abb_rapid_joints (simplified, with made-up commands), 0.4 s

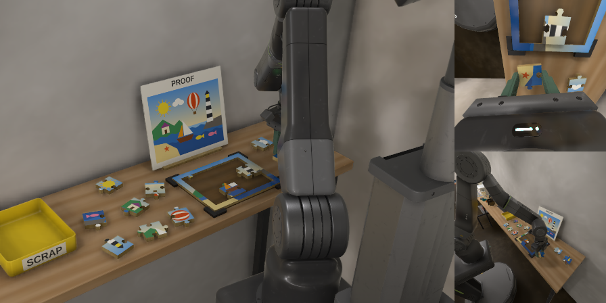R joints 25 41 90 -1 46 -130, 484 -271 60, 4 -3 -100, 96 28 3, 47. Torso joints 418. Base. Camera -574 586 822, 73 -47 -49, -51 -86 5
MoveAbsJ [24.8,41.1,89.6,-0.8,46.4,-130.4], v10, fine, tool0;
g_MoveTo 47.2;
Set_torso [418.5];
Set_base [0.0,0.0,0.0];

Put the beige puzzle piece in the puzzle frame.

MoveAbsJ [13.6,32.9,103.8,-3.6,34.2,-113.4], v300, fine, tool0;
g_MoveTo 41.2;
Set_base [0.1,0.0,0.0];
